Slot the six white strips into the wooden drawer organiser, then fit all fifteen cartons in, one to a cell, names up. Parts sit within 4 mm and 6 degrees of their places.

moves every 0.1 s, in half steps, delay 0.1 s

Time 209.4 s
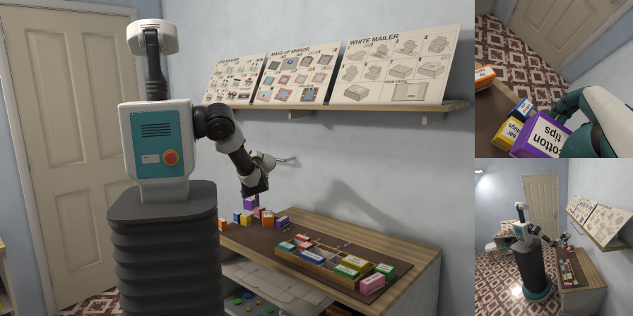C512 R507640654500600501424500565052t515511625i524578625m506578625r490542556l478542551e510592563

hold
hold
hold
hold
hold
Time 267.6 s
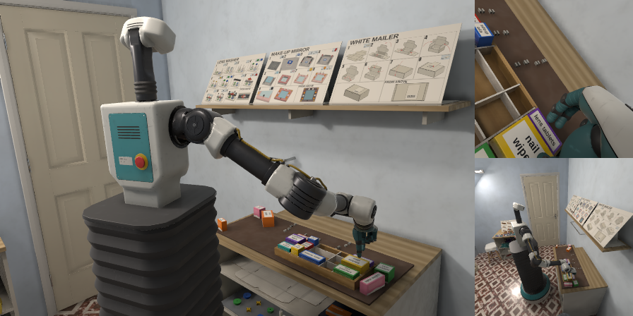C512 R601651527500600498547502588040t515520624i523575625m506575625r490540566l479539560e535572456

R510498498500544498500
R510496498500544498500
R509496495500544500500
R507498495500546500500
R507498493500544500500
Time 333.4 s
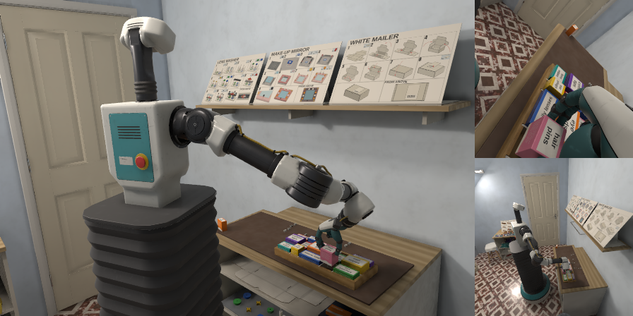C512 R573649528502599510434494575045t515515624i524575625m507575625r490542557l478541552e540565457

R500508502
R498510502500500498500
R498510502
R498508502
R498504502
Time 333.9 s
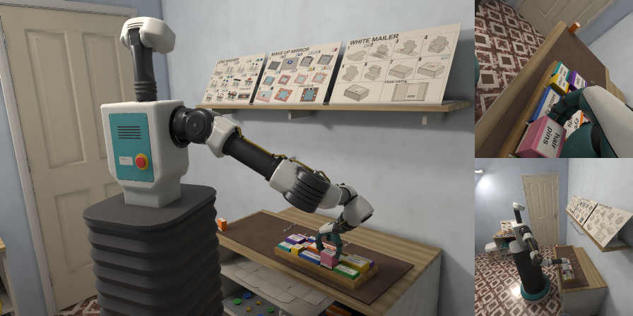C512 R573652528503599511434494575045t515515624i524575625m507575625r490542557l478541552e539568458

R498502498
R498502498498500500500
R498506500494500501500
R499508506492500501500
R499508508490500500500
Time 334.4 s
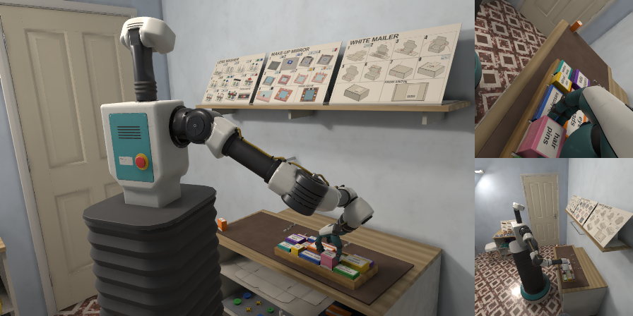C512 R573654528503600508434496575045t515515624i524575625m507575625r490542557l478541552e538571460

R499508508490500500500
R499508508490500500500
R499510506492500501500
R499508504
R498508502
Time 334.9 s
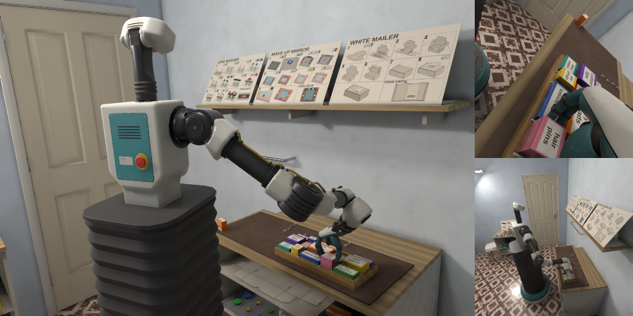C512 R574656529502600501434500575045t515515624i524575625m507575625r490542557l478541552e536576465

R498510500
R496508501
R498502502
R498498502
hold
hold
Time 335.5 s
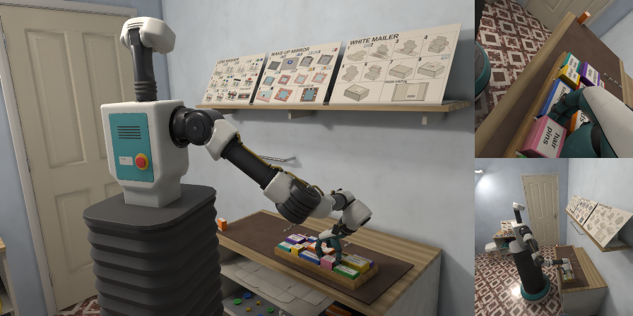C512 R573658529502600501434500575045t515515624i524575625m507575625r490542557l478541552e535578466

R498496500t501504500i500498500m500498500
R498494500t500501500i500499500m500499500
Rt500498500i500502500m500502500
R498490502t500496500i500504500m500504500
R498478502t500494500i500508500m500508500r500499502l500499501
R498464502r500498503l500500503
R498456500t500498500i500504500r500497504l500500503
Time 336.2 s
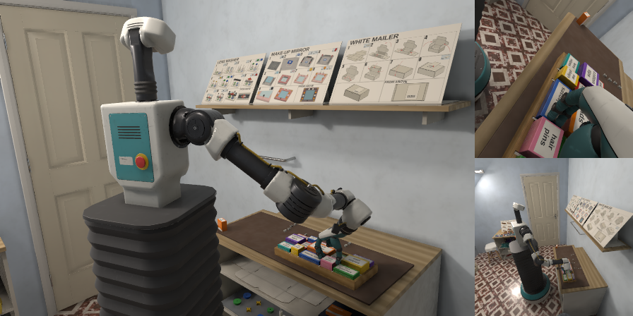C512 R573656529502600501434500575056t515510624i524582625m507582626r490542558l478541553e536575464

R496460499t500501500r500498504l500499503
R496472499l500499503
Rr500500502
Rr500500502l501500502
hold
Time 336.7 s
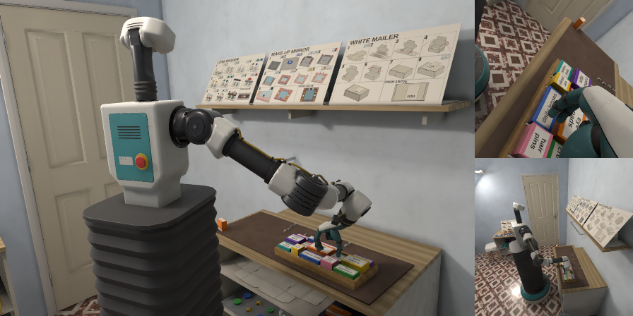C512 R573650529502600501434501575059t515510624i524584625m507584626r490539564l478540557e538571461

Rr500500502l501500501
Rr500501501l500500501 B500501503
Rr500501501 B500504513
R498496502r500501501l500499501 B500508528
B501513543
R495496503498500500500 B501517557
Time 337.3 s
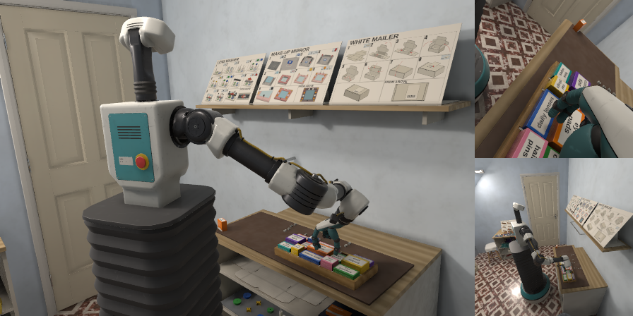C512 R570650537502600501430500571059t515510624i524584625m507584626r490540566l478539559e539570470

R495496503 B501520566
B500521573
B500522576
B500522576
B500522573
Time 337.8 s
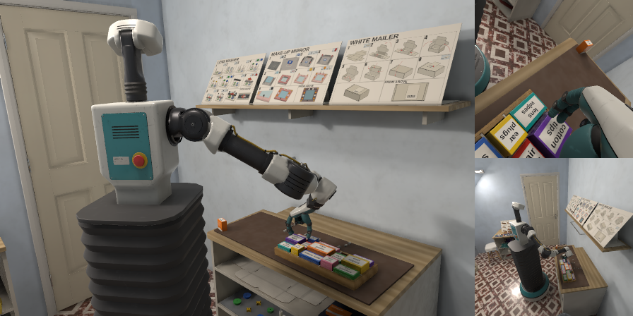C512 R548650575501600501415501552059t515510624i524584625m507584626r490540566l478539559e534571503

B500520566
B501516555
B501512543
B500508529
B500504514
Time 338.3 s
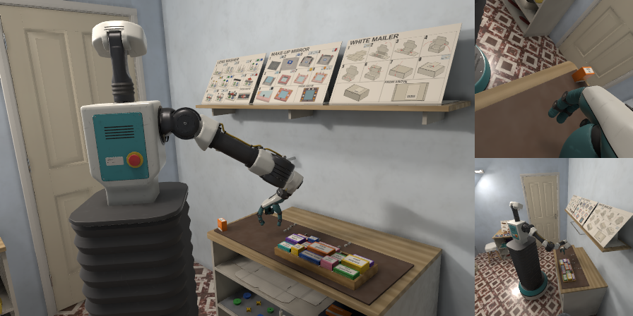C512 R524650600501600501406501534059t515510624i524584625m507584626r490540566l478539559e526571525

hold
hold
R498496500
hold
hold
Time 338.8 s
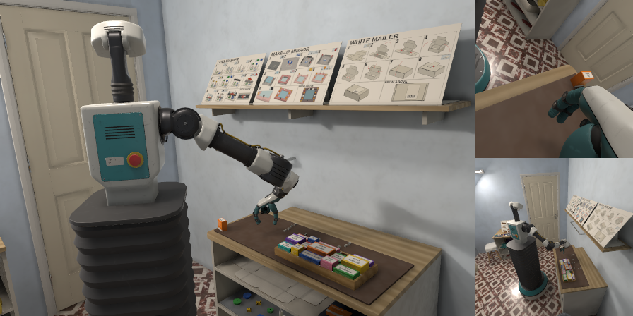C512 R523650601501600501405501533059t515510624i524584625m507584626r490540566l478539559e526571526

R474496514500510500500t500498500i500502500m500501500
R450498533500520500500
R424498549500530500500i500501500
R410498559500536500500
R401498566500538500500
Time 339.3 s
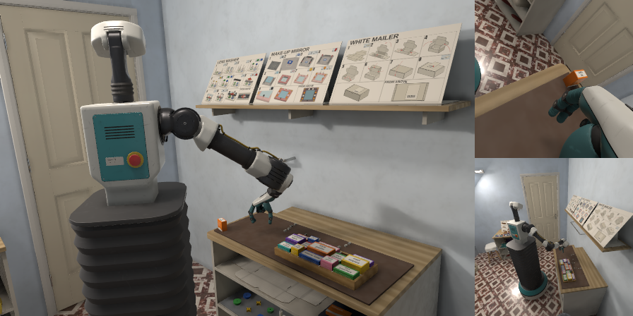C512 R514650608501600501411501545061t515508624i524585625m507585626r490540566l478539559e521577525

R399498568500540500500
R401498566500540500500
R401498566502540500500
R403500566502540500500
R403500564500538500500
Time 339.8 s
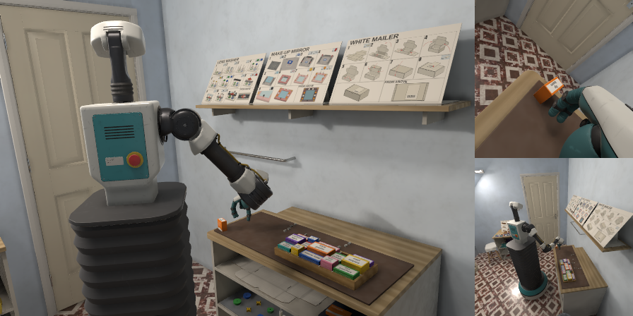C512 R491651624501600500429500571061t515508624i524585625m507585626r490540566l478539559e501596530

R408502563500538500500
R414506558500534500500
R433518544502528498500
R453524531502518498500
R474520514500510498500
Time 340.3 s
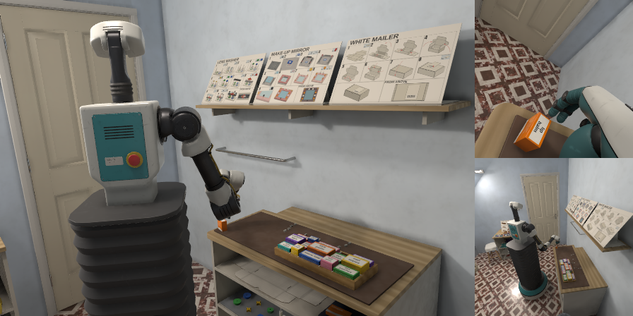C512 R472653637500600500451500587061t515508624i524585625m507585626r490540566l478539559e476605539

hold
hold
hold
R498498498
hold
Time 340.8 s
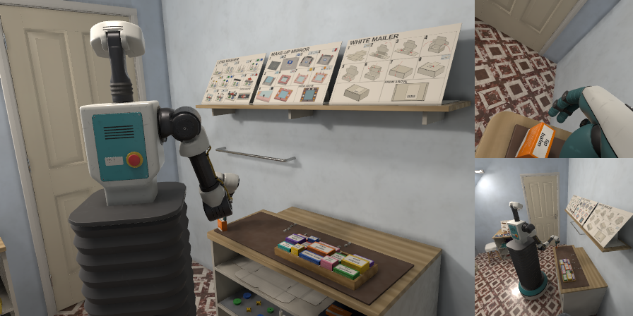C512 R470655638501600500453501588061t515508624i524585625m507585626r490540566l478539559e474605539

hold
R500498500
hold
R500498500
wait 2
R498508498
R498518498502500502500
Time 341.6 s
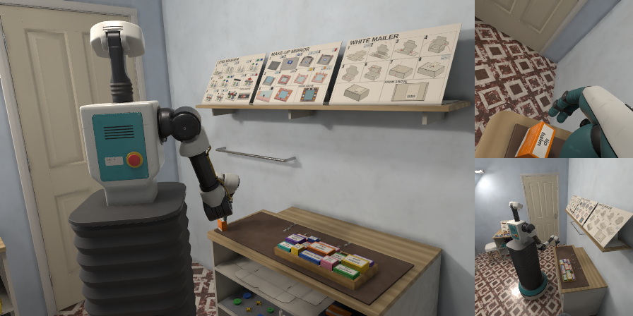C512 R470656639501600500453501588061t515508624i524585625m507585626r490540566l478539559e474605539

R498524498
R498520500t500505500i500495500m500495500
R498512500
R498504500t500505500i500495500m500495500
Rt500504500i500495500m500495500
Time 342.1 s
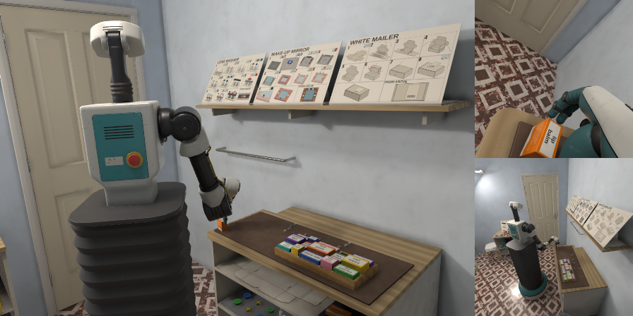C512 R470660639499600500453499588053t515512624i524581625m507581626r490540566l478539559e474605539

Rt500504500i500495500m500494500
R498498498t500504500i500495500m500494500
Rt500499500i500495500m500499500
Rt500503500i500499500m500498499
R498494498t500508499i499498499m500497498r500500497l501500498
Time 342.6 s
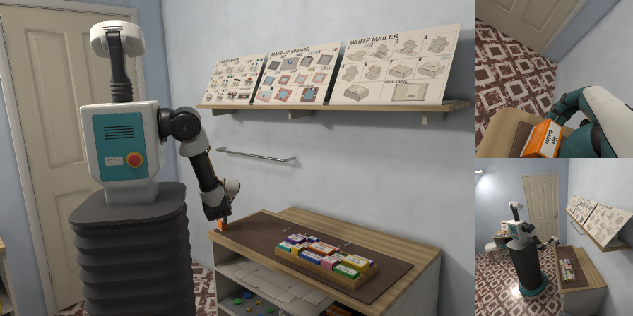C512 R470661638499600500453499588047t515513625i524575626m507576626r490540566l478539559e474605539

R498472498m500497499
R498446500m500496499r500500497l501500497
R498422500i500497500r500500497
R498416500r500500497l500500498
R500422500r500500497l500500498
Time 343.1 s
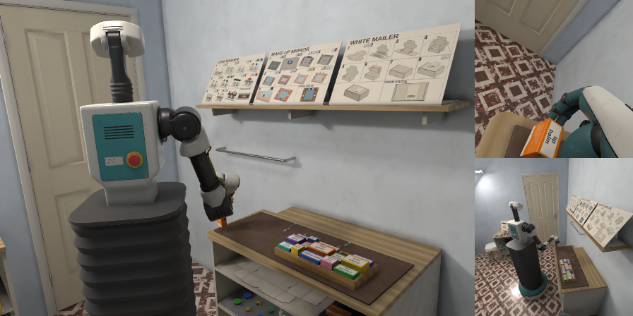C512 R470651638500600501453499588045t515515624i524576625m507576625r490540562l479539556e476605539

R498436500
R498460500r500501498l500501498
hold
hold
Rr500501499l500501499
